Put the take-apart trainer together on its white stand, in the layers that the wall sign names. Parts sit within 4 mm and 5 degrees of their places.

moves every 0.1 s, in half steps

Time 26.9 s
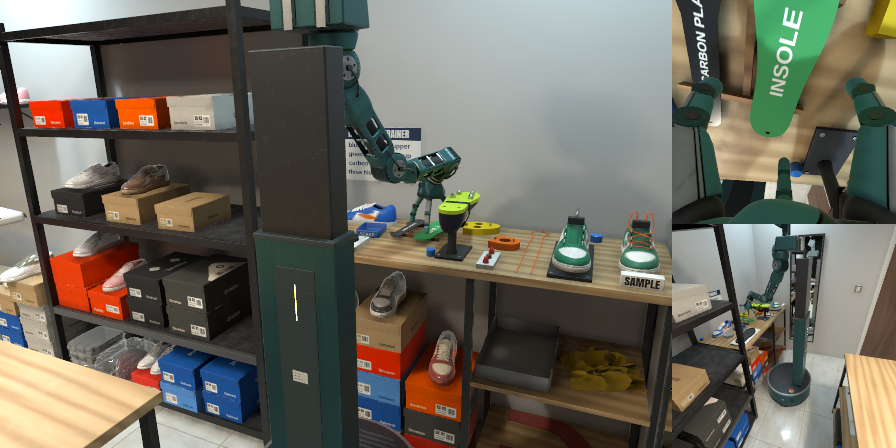C515 R580623685501600500565500424148t500416653i573542653m427542653e539563632

hold
R500494506500496500500t500506500i495497500m505497500
R500484517503488499500t500512500i490494500m510494500
R497460525507480494500t500511500i490494500m510494500
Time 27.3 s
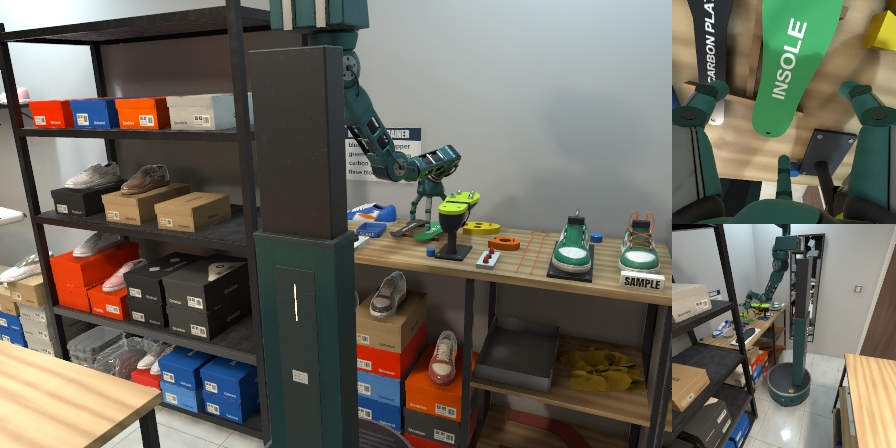C515 R580620688502600502570500428133t500425653i565537653m435537653e540562633

R495434524512474485500t500509500i491495500m509495500
R496412511517480479500t500506500i491495500m509495500
R497402492517490477500t500505500i492495500m508495500
R502400473517504477500t500505500i497498500m503498500
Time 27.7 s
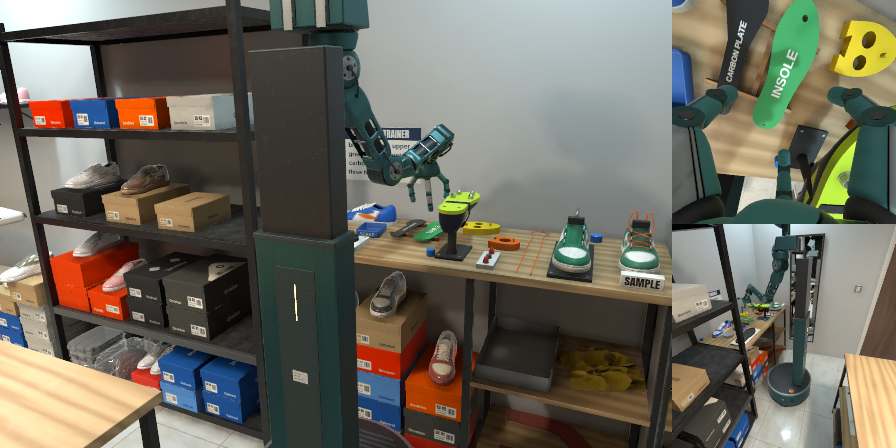C515 R580601689517597515578496437112t500433653i555532653m445532653e536565631

R510404457517514477500t500504500i501500500m499500500
R520416441517518479500t500506501i487493500m513493500
R528428432517522479500t500499500i498499500m502499500
R534444421515522478500t500502499
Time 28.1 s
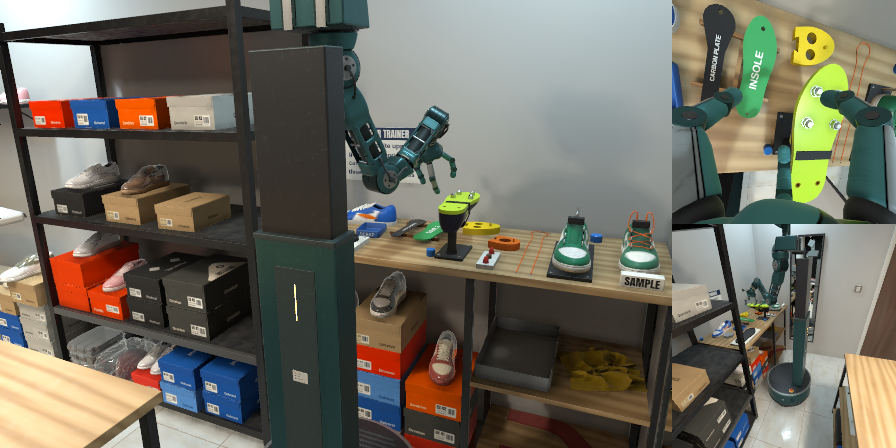C515 R585583676536590524567493426102t500437653i550529653m450529653e532569623

R539456414512520479500t500501499
R544466408510518480500
R545476406507516481500
R544482408505514481500
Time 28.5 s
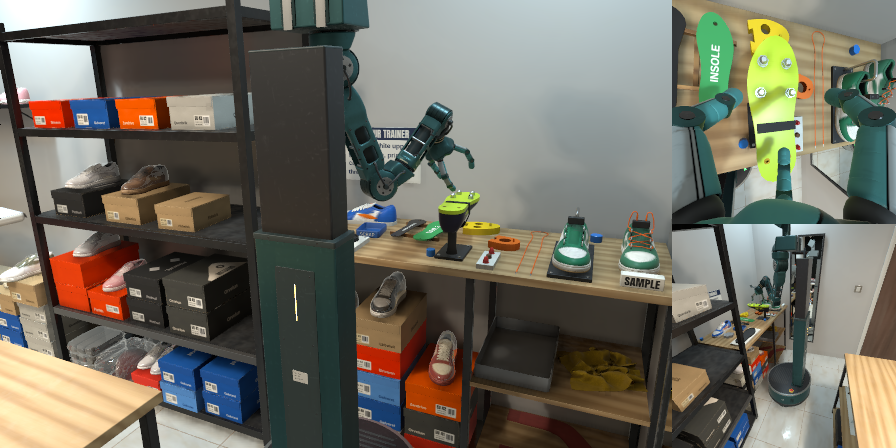C515 R595576656552582525556490418105t500439652i553530653m447530653e530572614

R544484408503514482500
R542486407502514484500
R542486407501514485500
R541486411499512485500
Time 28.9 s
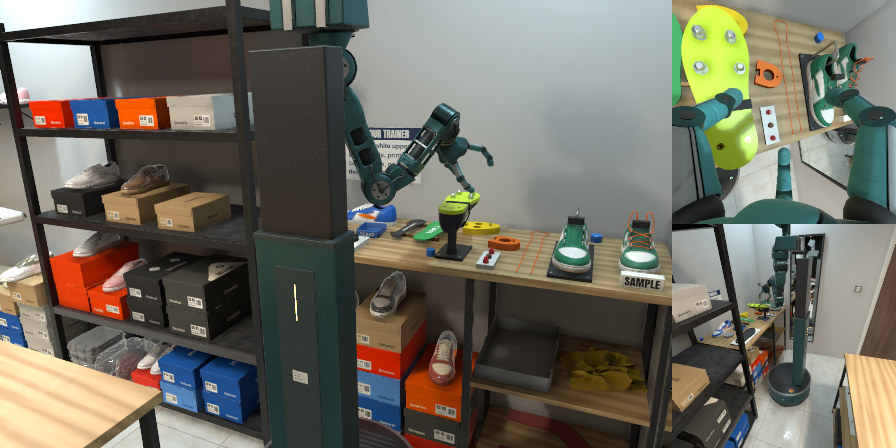C515 R604572635564574521546485412105t500439652i553530653m447530653e529573606

R537488415499510487500
R527490435499508491500
R518494460498506493500
R510496480
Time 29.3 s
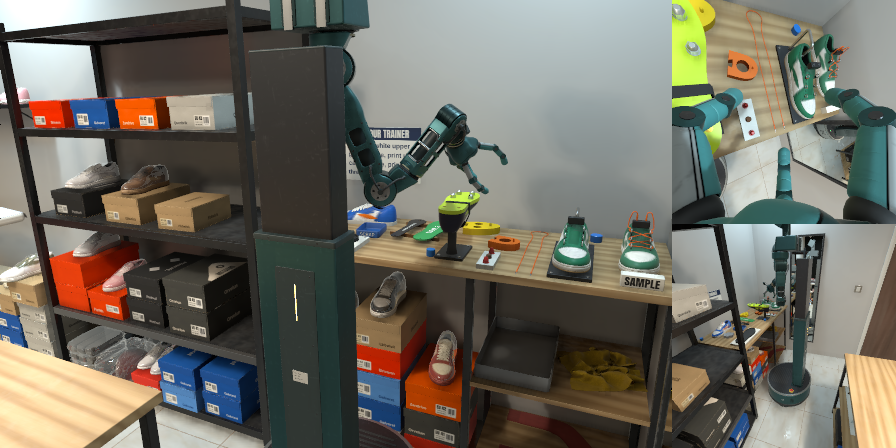C515 R610570623569570517540482410105t500439652i553530653m447530653e529572601

hold
R500500500500502500500
hold
R500500500
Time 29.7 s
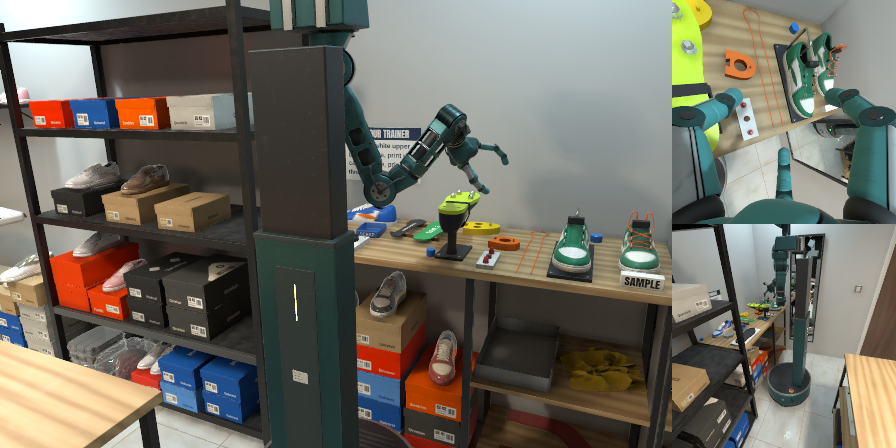C515 R610570623570570516539482410105t500439652i553530653m447530653e529572601

B500500502
B499500507
B499500513
B499500521
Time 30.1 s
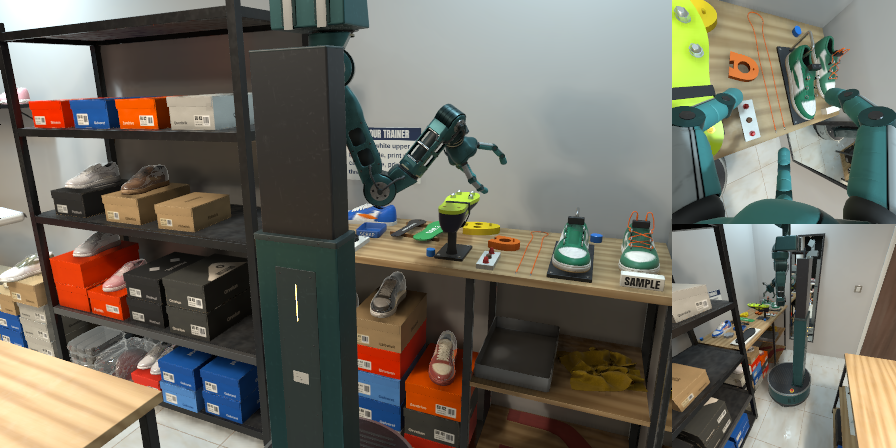C515 R609570625569570518542482411105t500439652i553530653m447530653e529572602

B498500527
R499500502 B497500534
B497500539
B496500545
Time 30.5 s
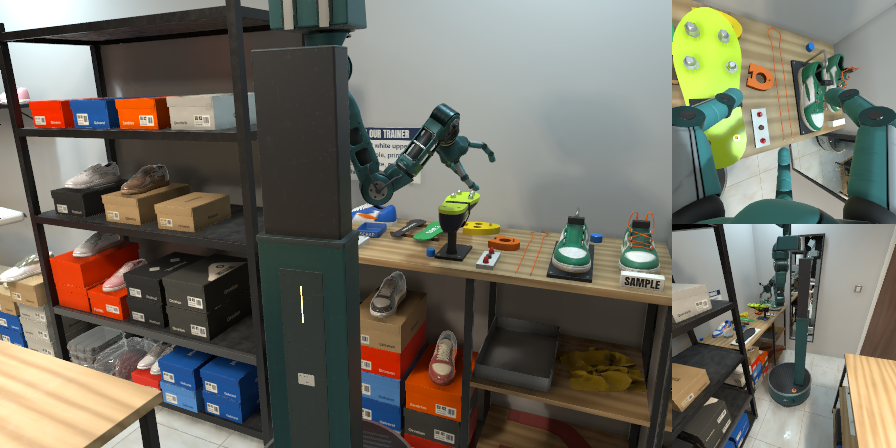C515 R604570637567570525551482416105t500439652i553530653m447530653e527572604

B496500551
B496500556
R499500502 B495500560
B494500565
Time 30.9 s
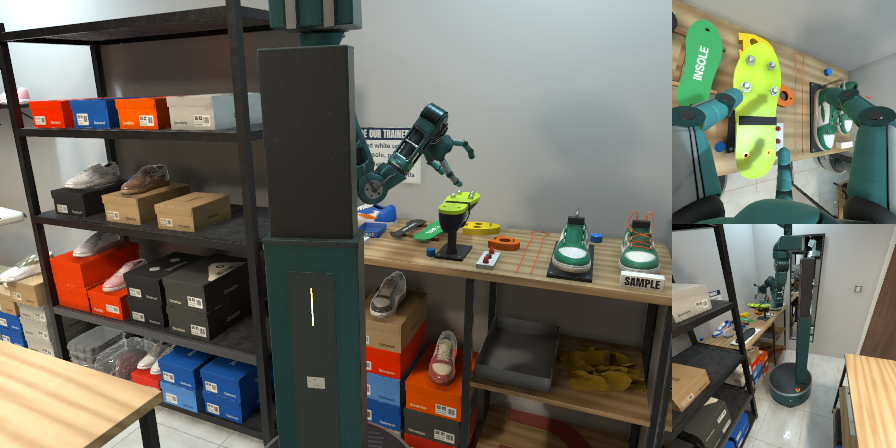C515 R592570654561570537565482426105t500439652i553530653m447530653e522572608

B494500569
B495500573
B494500577
B494499579
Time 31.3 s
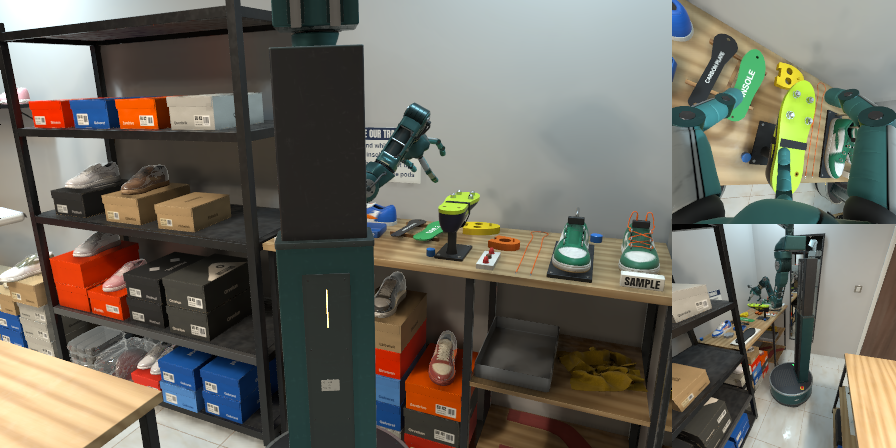C515 R573570672552570549580482443105t500439652i553530653m447530653e516572612

B493499582
R498498499 B493499583
B493499584
B494499585
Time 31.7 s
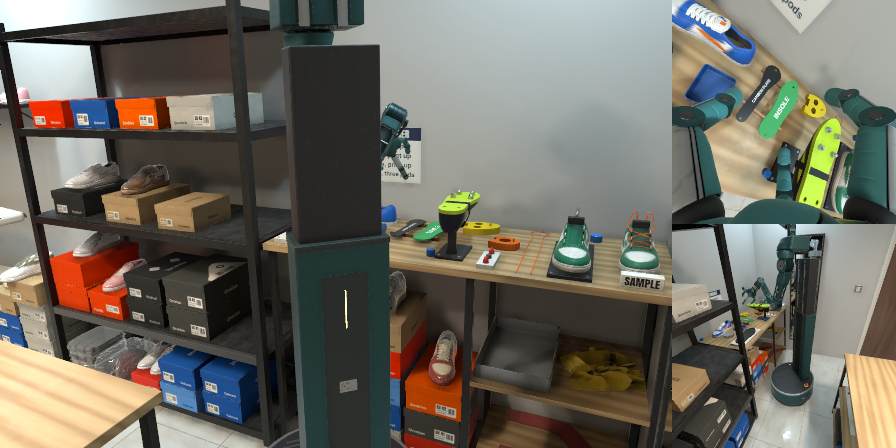C515 R548570687538570561592482465105t500439652i553530653m447530653e507572614

B494499584
B493499583
B493499583
B493499581
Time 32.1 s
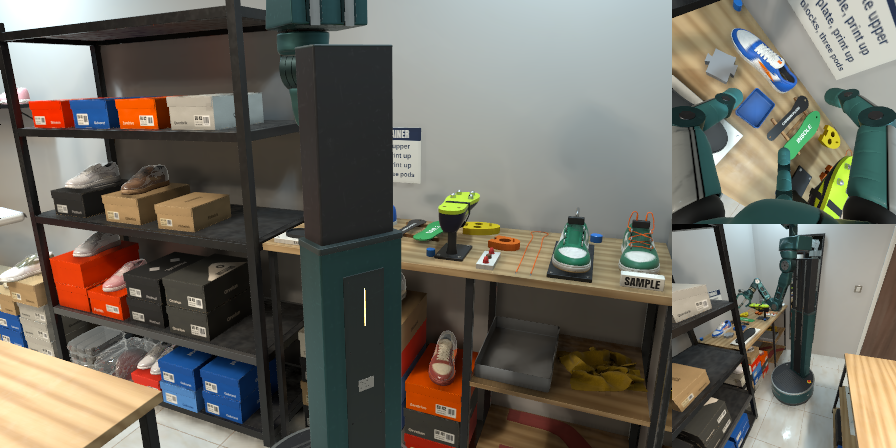C515 R519570695521570568598482489105t500439652i553530653m447530653e499572615

B494499579
B494499577
B494499573
B494499570
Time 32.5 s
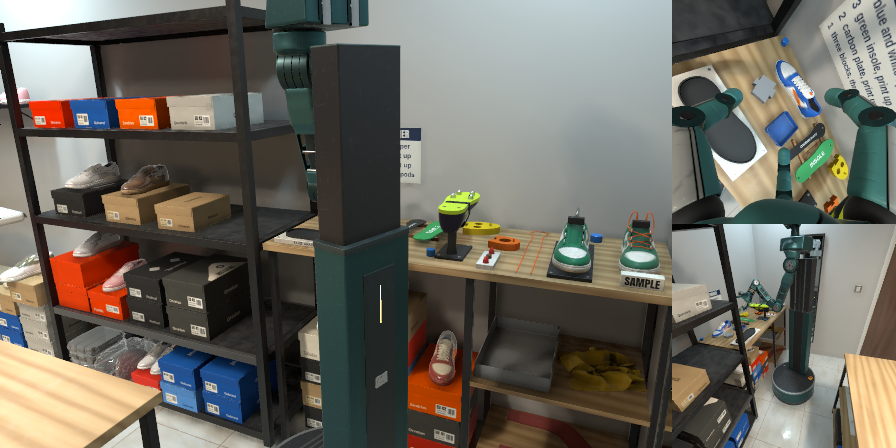C515 R492570696505570571598482512105t500439652i553530653m447530653e491572613

B495499566
B496499561
B496499556
B496499551
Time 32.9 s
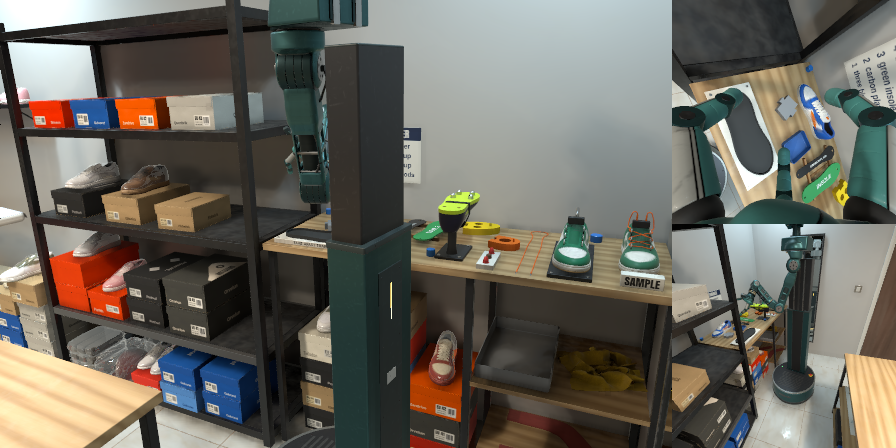C515 R474570693493570571594482527105t500439652i553530653m447530653e485572610

R502500501 B496499546
B497499540
R502500501 B498499534
B498500528
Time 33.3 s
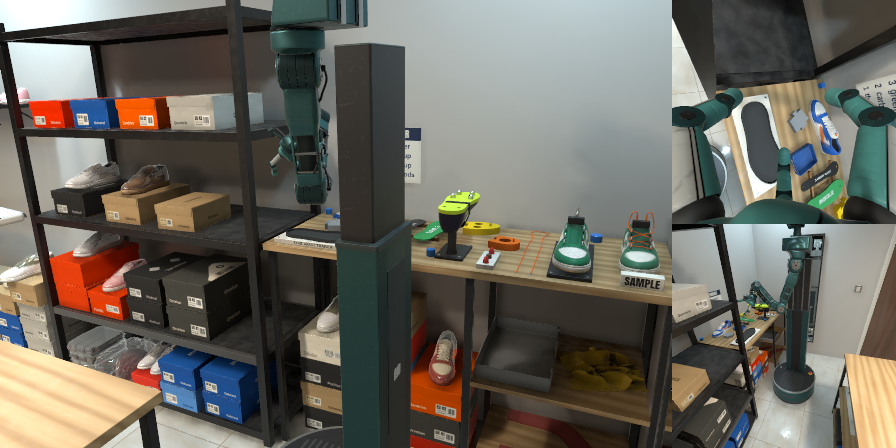C515 R459570688483570570590482540105t500439652i553530653m447530653e481572608

B498500522
B499500515
R502500501 B500500508
B498500503
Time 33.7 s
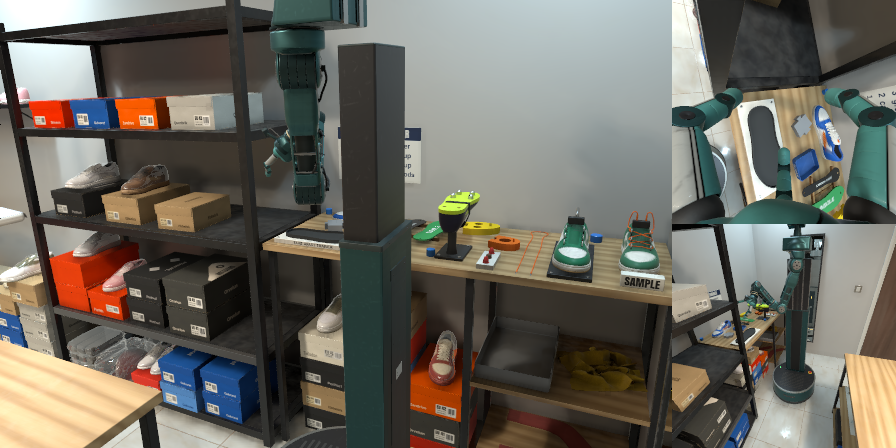C515 R455570686481570569588482543105t500439652i553530653m447530653e480572607

B490500500
B478500499
B466500498
B455500496
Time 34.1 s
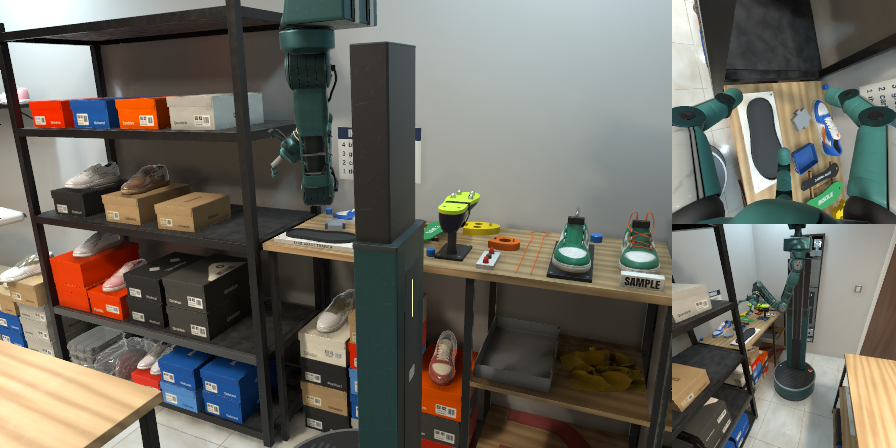C515 R463571682481570569588481544105t500439652i553530653m447530653e487572603

B447500496
B441500496
B437500497
B436500498
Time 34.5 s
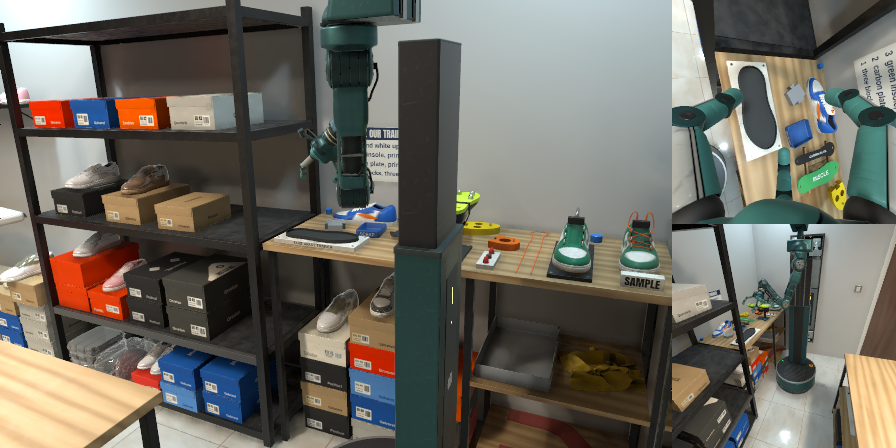C515 R488570671481570569588482543105t500439652i553530653m447530653e510572593

B437500498
B440500498
B446501498
B455501498
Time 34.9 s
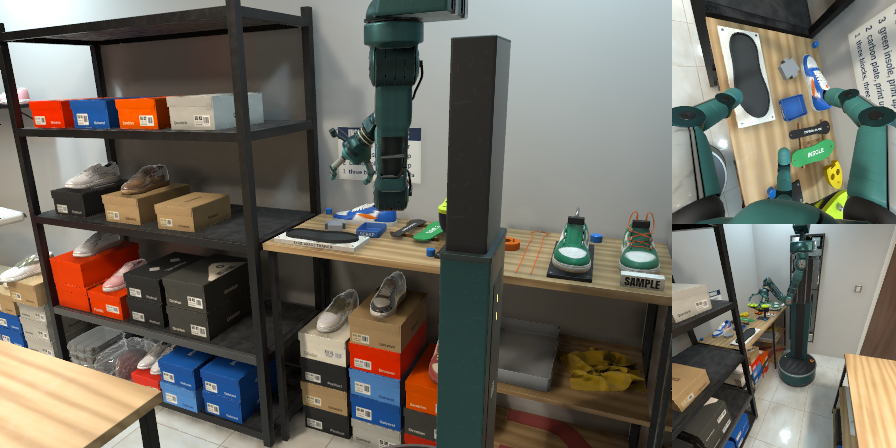C515 R513570660481570569588482543105t500439652i553530653m447530653e534572582

B466500500
B477500501
B489500500
B498500497
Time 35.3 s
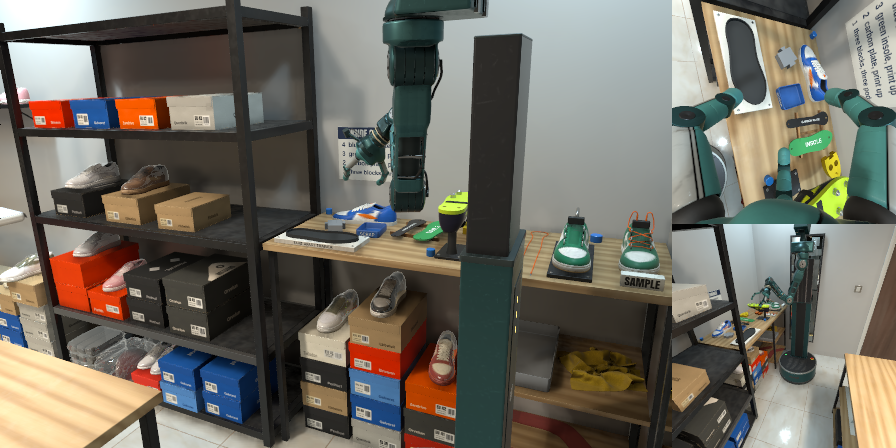C515 R520570657481570569589482543105t500439652i553530653m447530653e544572577

R495502502 B502500490
B502500480
R502500501 B503500469
B504500459
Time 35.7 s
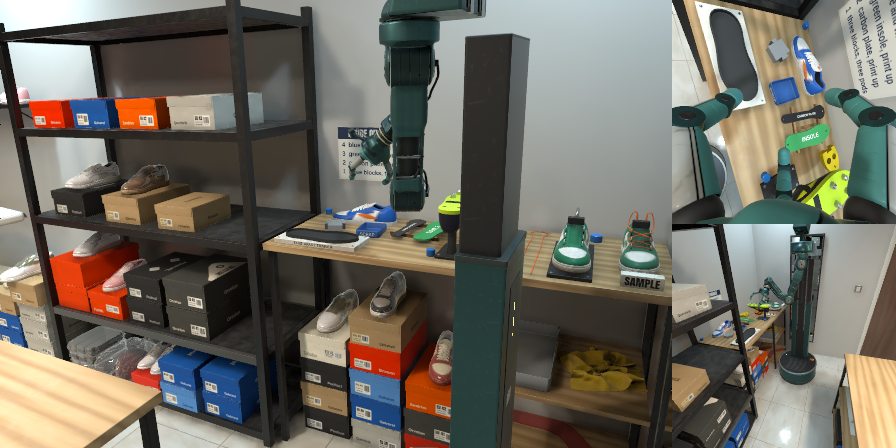C515 R527570660486570570591482536105t500439652i553530653m447530653e546572579

B505500450
R502500501 B505500442
B506500435
B507500430
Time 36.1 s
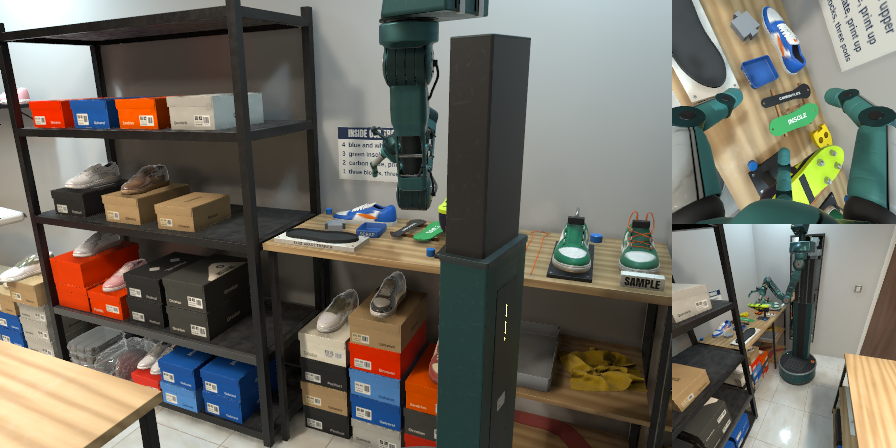C515 R548570666499570571596482519105t500439652i553530653m447530653e551572582

B508500425
B508500421
B507500421
B507500421
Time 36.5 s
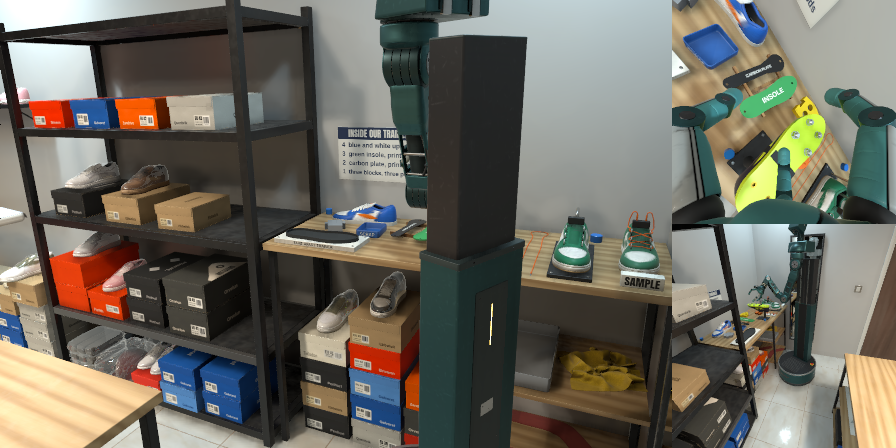C515 R575570667516570570598482496105t500439652i553530653m447530653e558572585

B507500422
B507500424
B507500428
B507500434
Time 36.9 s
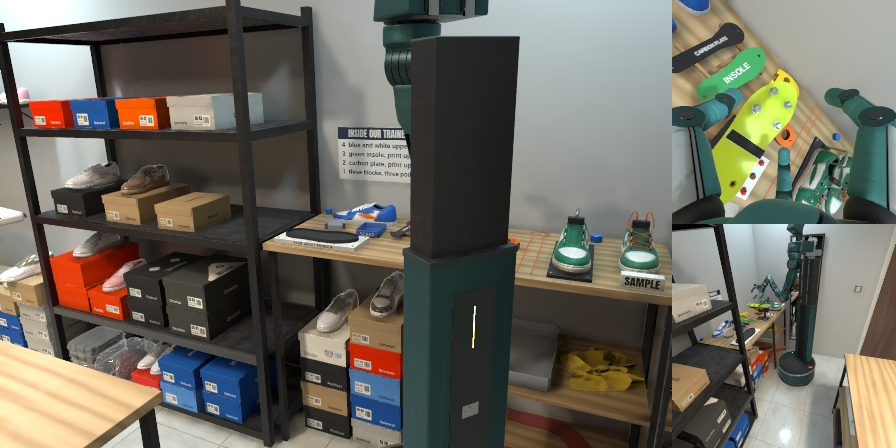C515 R601570662531570564595482474105t500439652i553530653m447530653e566572586

B506500441
B505500449
B504500457
B503500467
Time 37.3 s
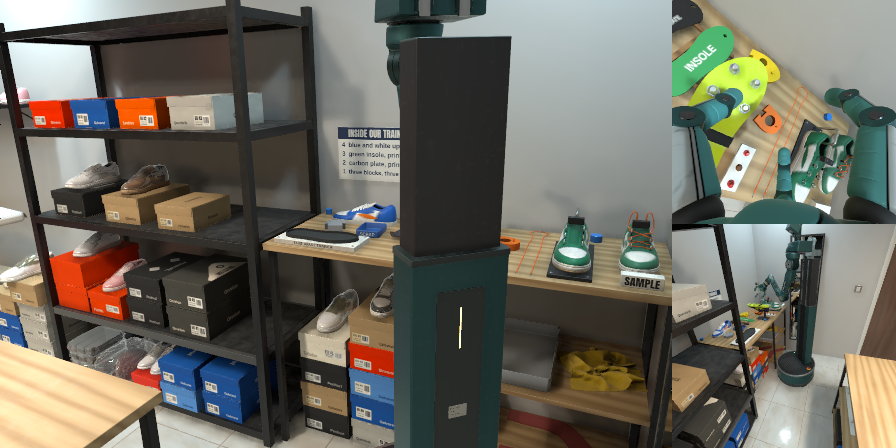C515 R617570656540570559590482460105t500439652i553530653m447530653e571572586

R498500499 B502500477
R497500501 B501500488
hold
hold
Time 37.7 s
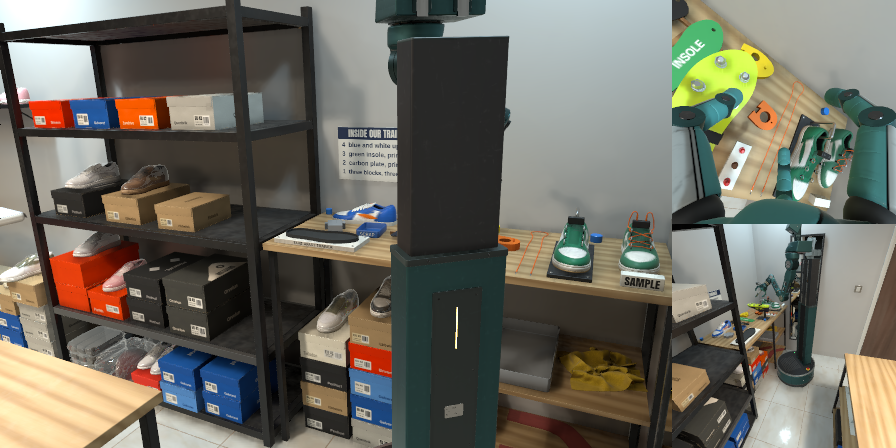C515 R620570654542570558588482457105t500439652i553530653m447530653e572572586

R488500508500496500500 B500500500
R471502519500492500500
R448504536500486500500
R429504550499482502500
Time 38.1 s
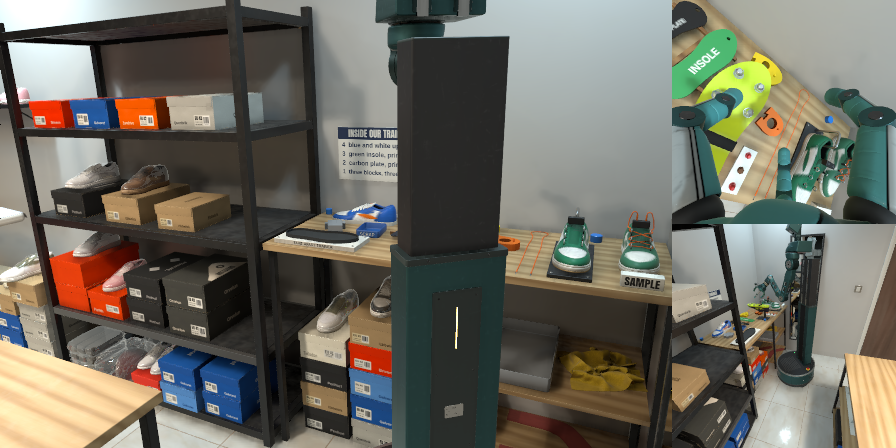C515 R612571660538570561591482464105t500439652i553530653m447530653e571573587

R417504560499478502500
R412504563499476502500
R412504563500476500500
R413504561500476500500
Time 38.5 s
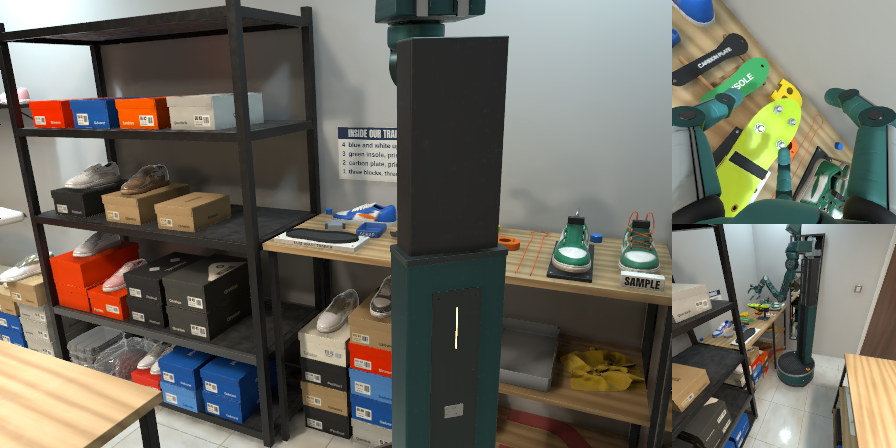C515 R592572674527571566596482480105t500439652i553530653m447530653e566572592

R413504561501476503500
R411504560501478503500
R411504560500478500500
R411504560500478500500
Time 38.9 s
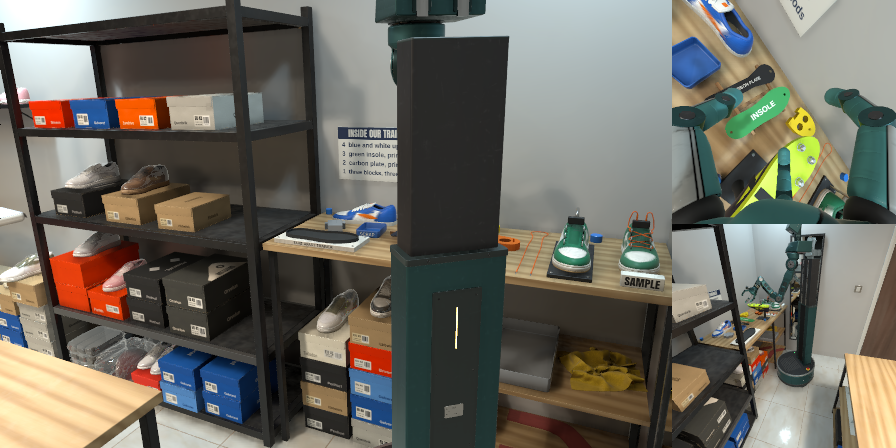C515 R572573688515571569598482497105t500439652i553530653m447530653e562571599

R411504560500478500500
R411502560500478500500
R409502559500480500500
R410504557501480498500
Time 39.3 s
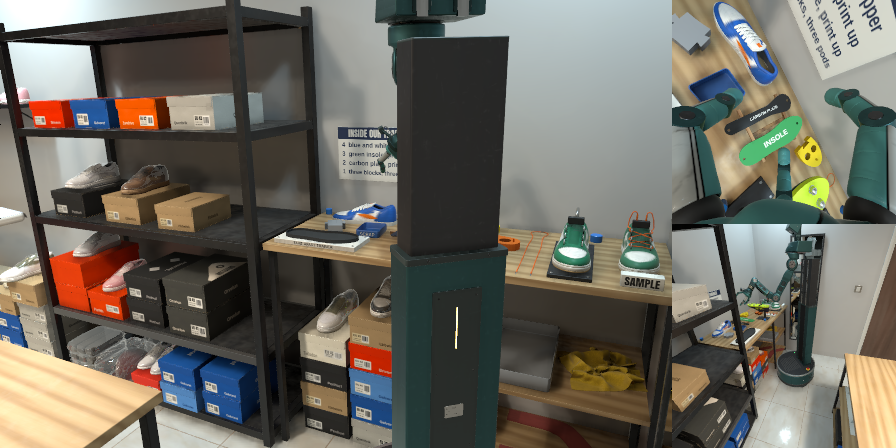C515 R555573700506571570598482510105t500439652i553530653m447530653e557567608

R410502556500482496500
R410502557500484496500
R408502557500484496500
R406502554500486494500
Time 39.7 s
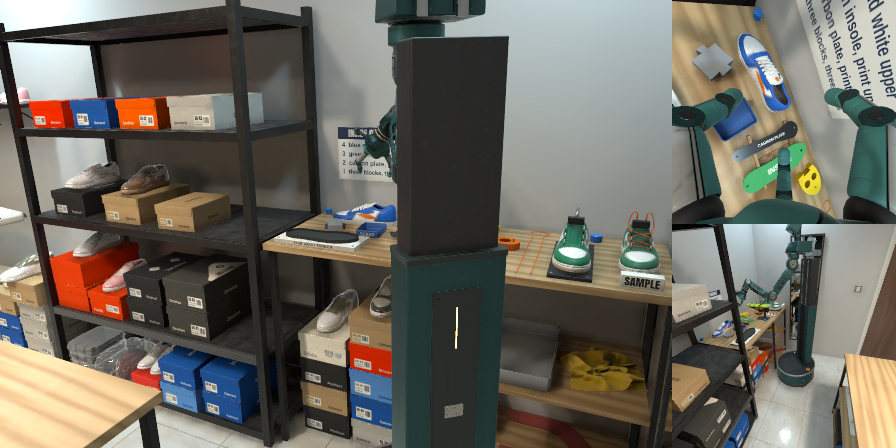C515 R532574714499572570595478524106t500439652i553530653m447530653e550562618

R406500556501486492500
R406502554501488492500
R405502553502490490500
R405500552502490490500
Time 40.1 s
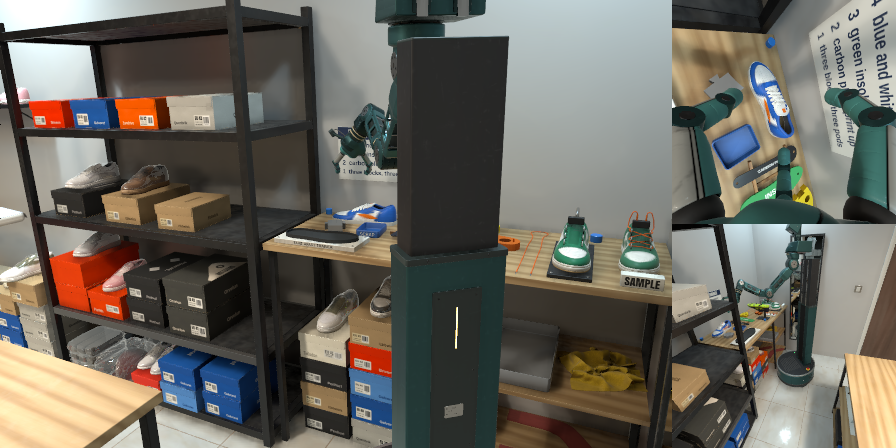C515 R511575726499571570590471532106t500439652i553530653m447530653e540553629

R411500547502490490500
R422500543501492492500
R446500531502494494500
R468498518501496496500
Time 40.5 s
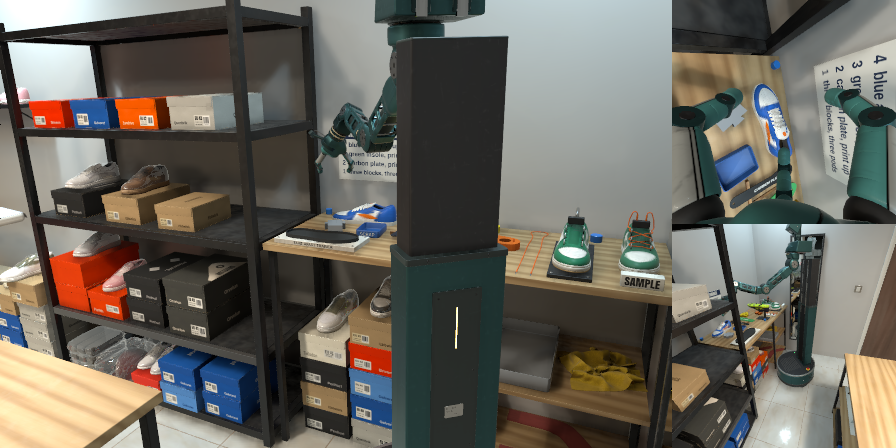C515 R496575734499571571586465536106t500439652i553530653m447530653e530541637

R488500508
R497498503
hold
hold
hold
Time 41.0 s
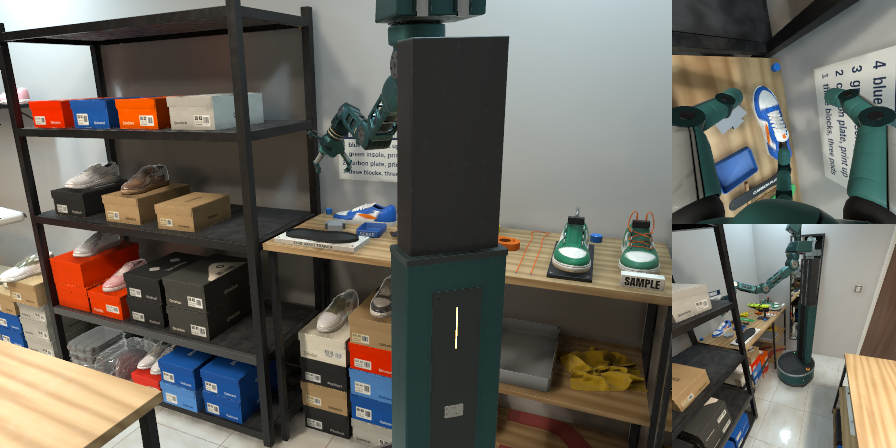C515 R495575735499571571586465536106t500439652i553530653m447530653e529539638

R500506500e500508500
R502516501e500518500
R502528501e500528500
R500538500e500538500
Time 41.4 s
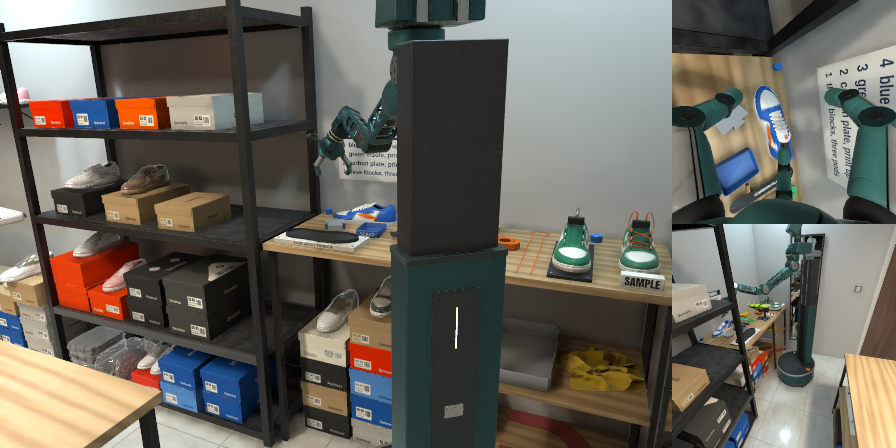C515 R495578735499571571586465536106t500439652i553530653m447530653e529542638

R500548500e501544498
R500554500e501546498
R500550500e501544498
R500544500e500542500
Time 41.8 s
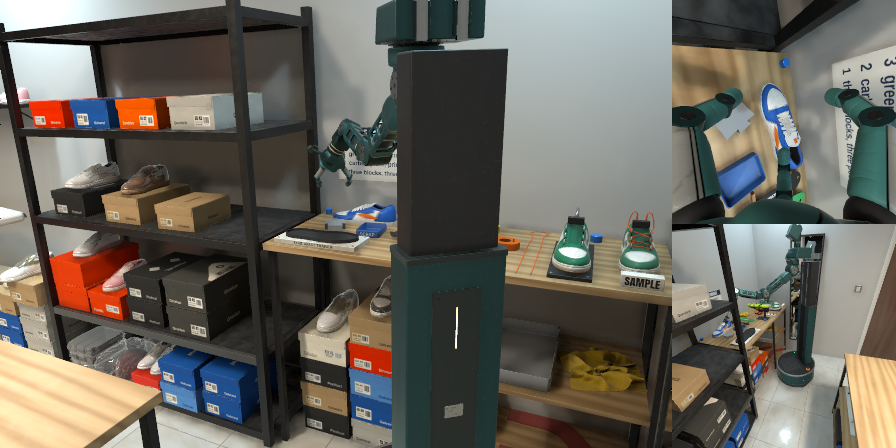C515 R495589735499571571586465536106t500439652i553530653m447530653e529552638

R500540500e500542500
R500540500e500542500
R500542500e500542500
R500542500e500542500
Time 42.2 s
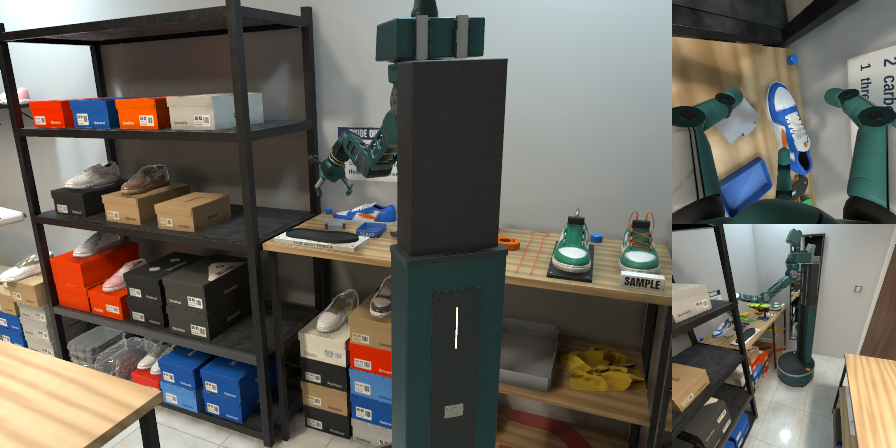C515 R495599735499571571586465536106t500439652i553530653m447530653e529561638

R500542500e500542500
R500540500e500542500
R501542498e500544500
R500542500e500542500
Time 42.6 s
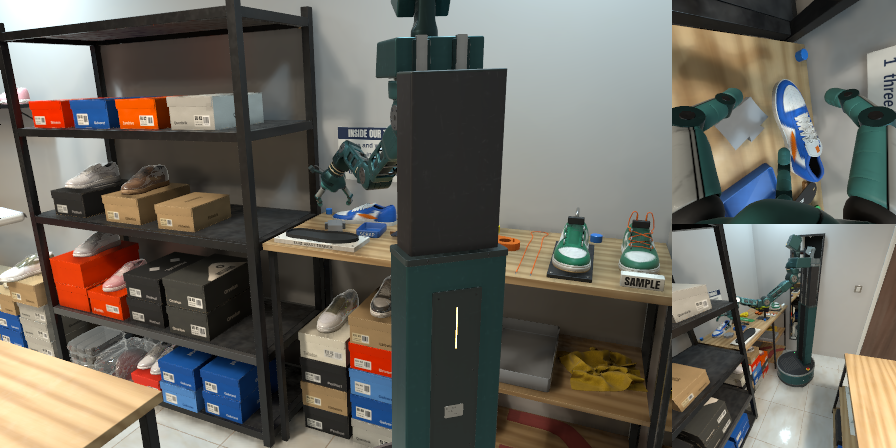C515 R495608735499571571586465536106t500439652i553530653m447530653e529571638

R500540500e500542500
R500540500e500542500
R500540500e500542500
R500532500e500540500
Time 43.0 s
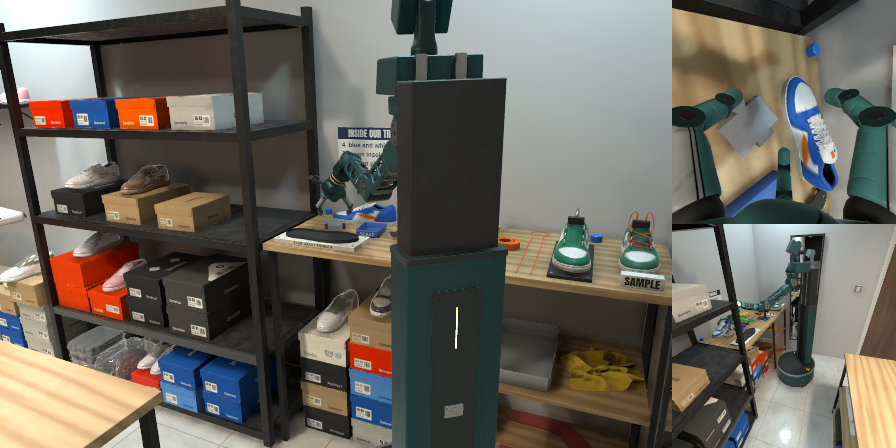C515 R495617735499571571586465536106t500439652i553530653m447530653e529580638

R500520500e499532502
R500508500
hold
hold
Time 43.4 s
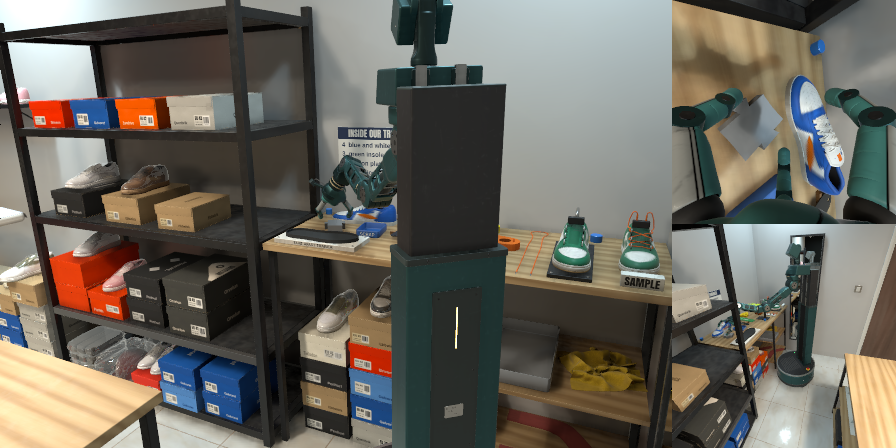C515 R495619735499571571586465536106t500439652i553530653m447530653e529584638

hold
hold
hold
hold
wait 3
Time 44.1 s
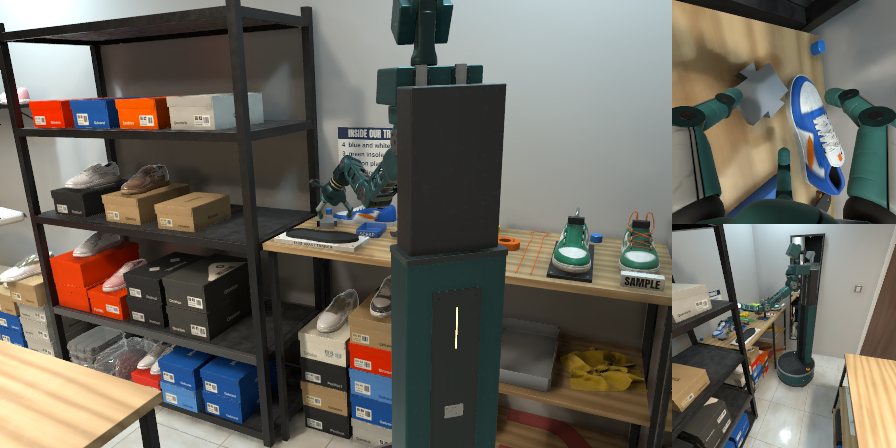C515 R495620735499571571586465536106t500439652i553530653m447530653e529584638

R499488502499498502500
R498474506500494506500
R491460518501484515500
R484454530500478522500
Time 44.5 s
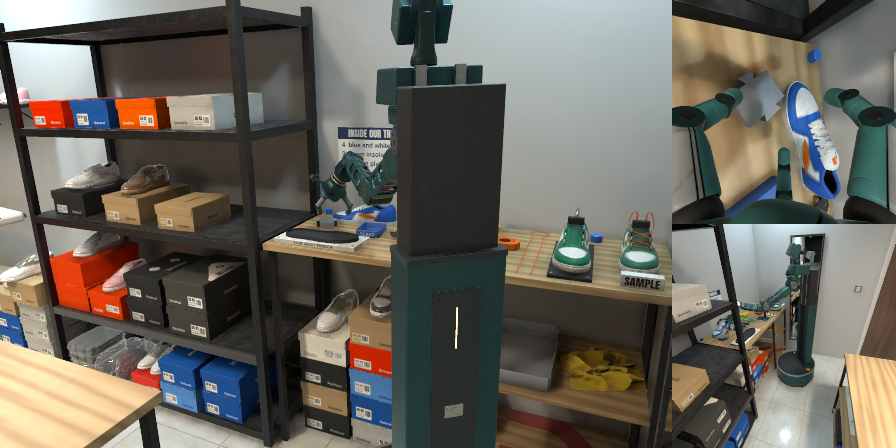C515 R494615736491570570586469542106t500439652i553530653m447530653e531581640

R473460537510494506500
R466470534520512488500
R466482521516516485500
R479488511511512489500
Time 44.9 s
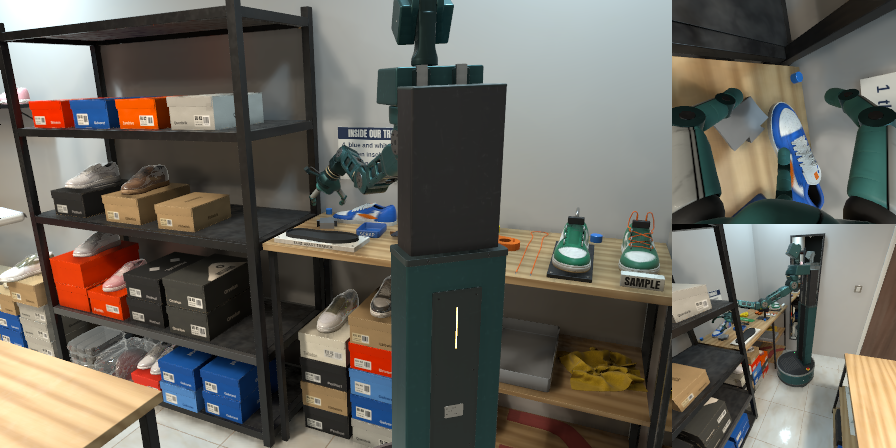C515 R488608743494564577586464537106t500439652i553531653m447530653e526573643

R493494506507506494500
hold
hold
hold
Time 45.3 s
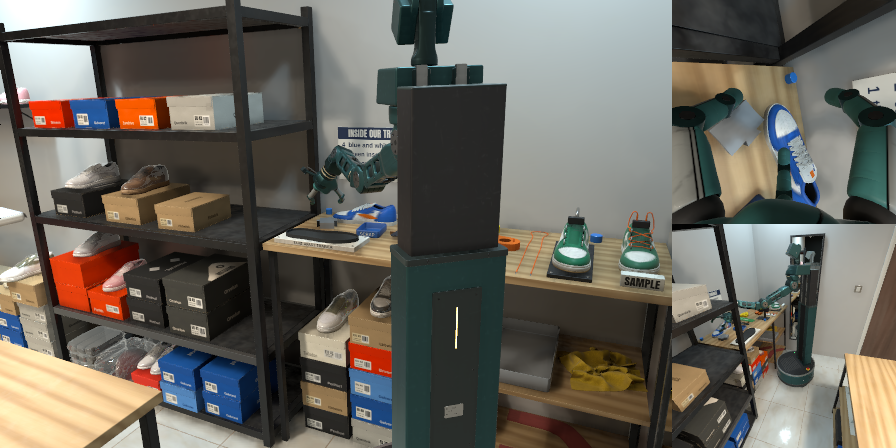C515 R487607744498562579586461533106t500439652i553530653m447530653e524573643

hold
R498510499e500510500
R500526500e500528500
R500542500e500542500
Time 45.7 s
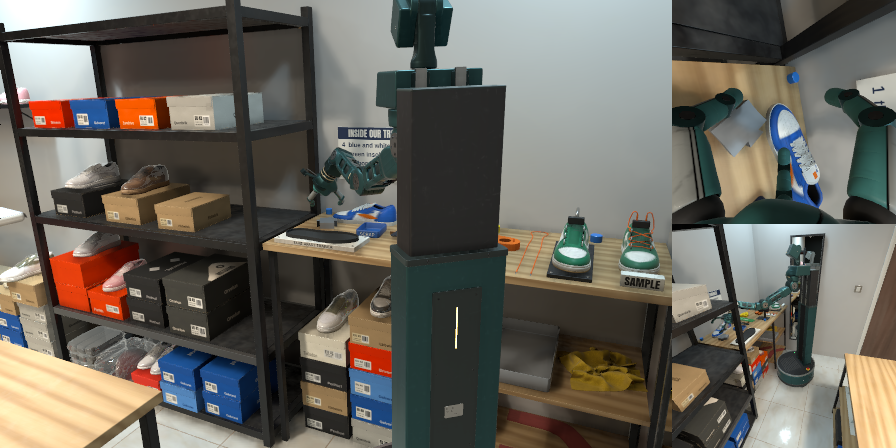C515 R487610744498562579586461533106t500439652i553530653m447530653e524576643

R500546500e500546500
R500544500e500544500
R500534500e500536500
R500516500
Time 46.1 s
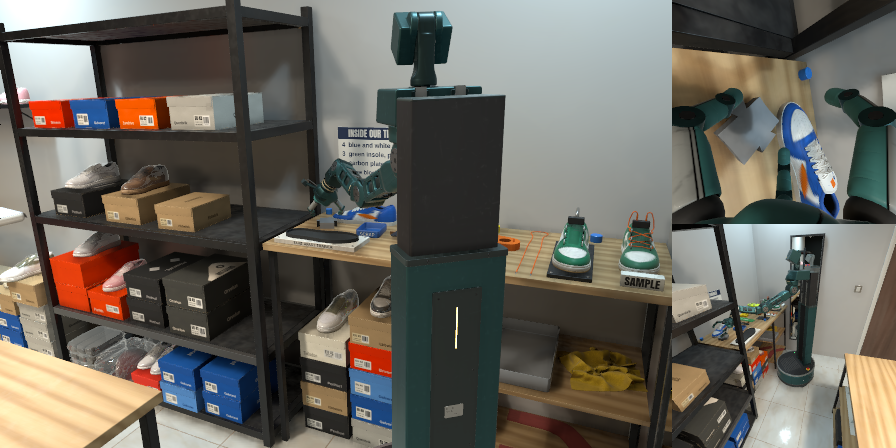C515 R487619744498562579586461533106t500439652i553530653m447530653e524585643

hold
hold
hold
hold
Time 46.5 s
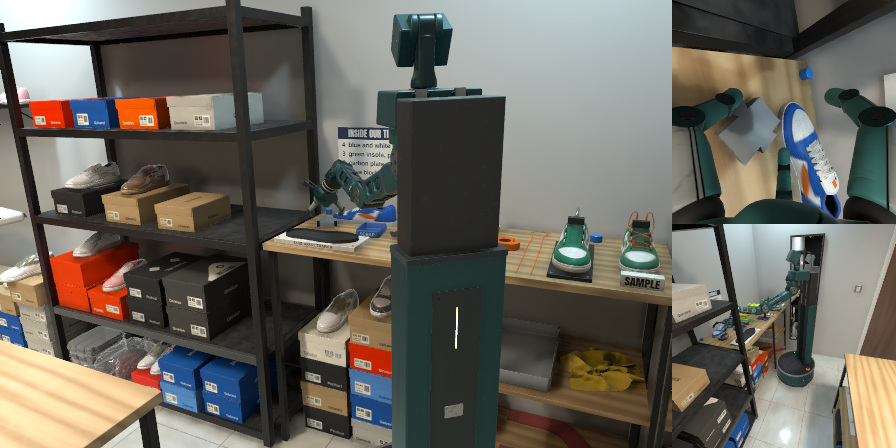C515 R487619744498562579586461533106t500439652i553531653m447530653e524585643

R500510500
R503520499
R501532498
R500536500
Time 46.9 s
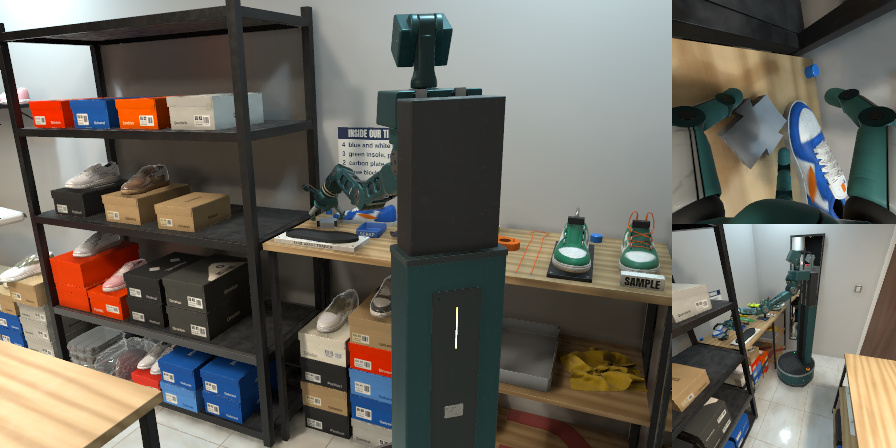C515 R487625744498562579586461533106t500439652i553530653m447530653e525586642

R500530500
R500520500
hold
hold
